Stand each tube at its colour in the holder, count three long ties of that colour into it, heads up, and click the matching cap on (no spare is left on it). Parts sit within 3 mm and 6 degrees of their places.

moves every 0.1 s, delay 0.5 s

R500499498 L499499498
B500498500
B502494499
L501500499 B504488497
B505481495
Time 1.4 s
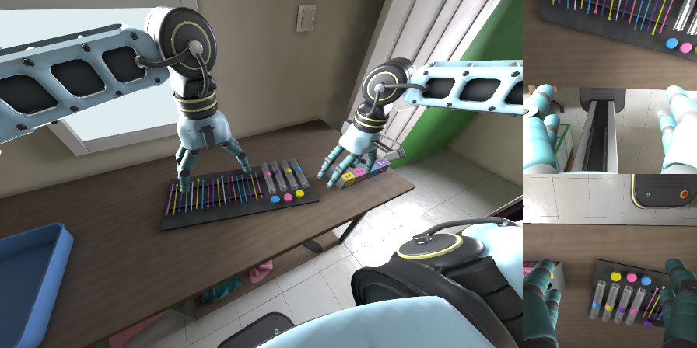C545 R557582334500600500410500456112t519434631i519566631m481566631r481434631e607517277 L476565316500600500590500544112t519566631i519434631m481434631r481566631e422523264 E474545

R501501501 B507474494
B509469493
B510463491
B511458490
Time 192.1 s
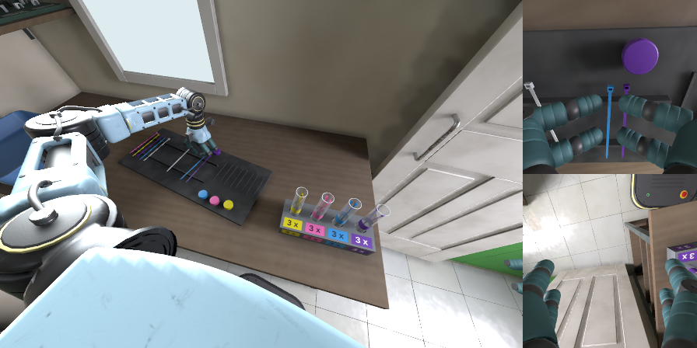C554 R618579252500600500410500544112t519434631i519566631m481566631r481434631e604514177 L441632371492599486587500451013t519515609i519486609m481485609r481515609e407559315 E526553

L500500500
Lt500495500i500505500m500505500r500495500
Lt500495500i500505500m500505500r500495500
Lt500495500i500505500m500505500r500495500
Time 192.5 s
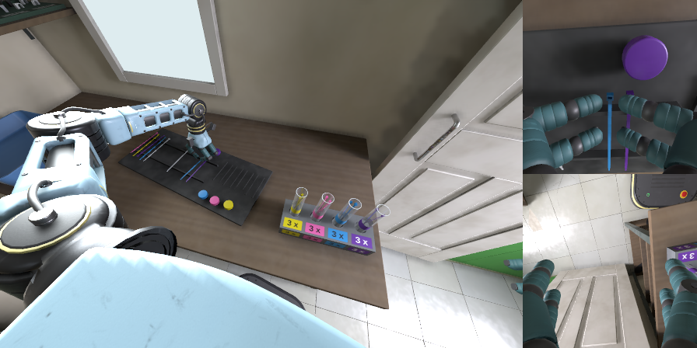C554 R618579252500600500410500544112t519434631i519566631m481566631r481434631e604514177 L440637371492599486586500449013t519515609i519486609m481485609r481515609e407560315 E526553

Lt500495500i500505500m500505500r500495500
Lt500499499i500502499m500502499r500498499
Lt500497497i500506496m500505496r500495496
Lt500494496i500509493m500508494r500492494
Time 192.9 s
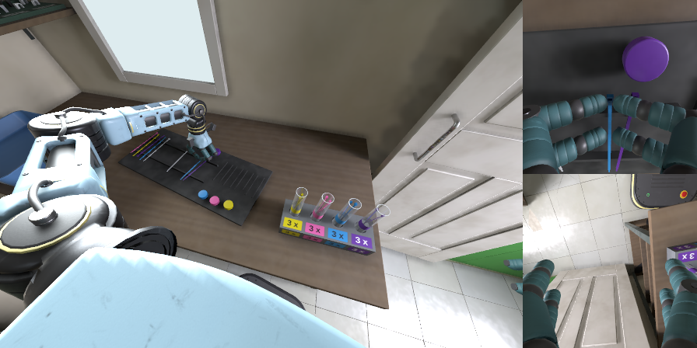C554 R618579252500600500410500544112t519434631i519566631m481566631r481434631e604514177 L440637371492599487586500449004t519510609i519490609m481490609r481510609e408560315 E526553

L500496499t500494496i500509493m500509494
L501489499r500492495
L507475496500501498500
L515461491499504496500
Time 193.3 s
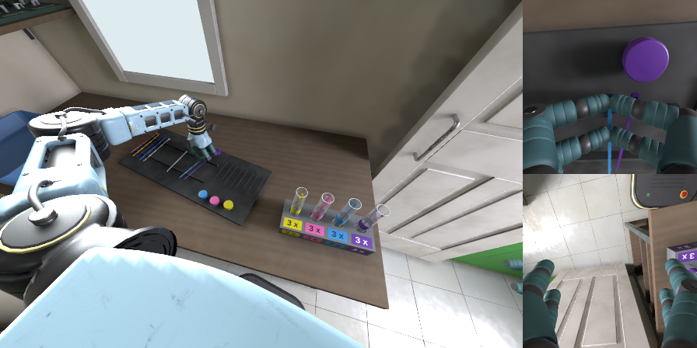C554 R618579252500600500410500544112t519434631i519566631m481566631r481434631e604514177 L440637371492599487586500449000t519506610i519493610m481493610r481507610e408560315 E526553

L531453482499508492500
L545452474498511489500
L556454468498514486500
L561456465497515485500
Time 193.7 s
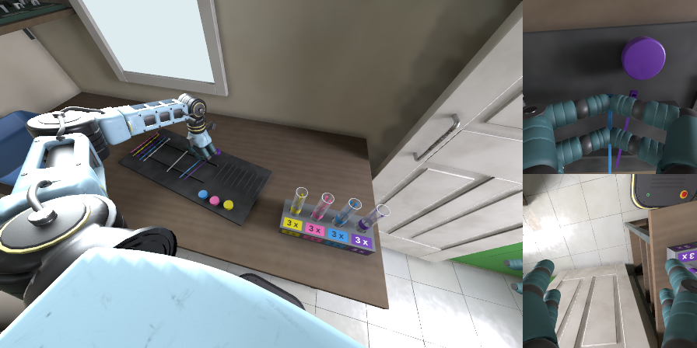C554 R618579252500600500410500544112t519434631i519566631m481566631r481434631e604514177 L441635371492599487586500449000t519506609i519493610m481495609r481506609e407560315 E526553

L563458464498516484500
L564459464498516483500
L564460463499516482500
L564461463500515482500e510494509
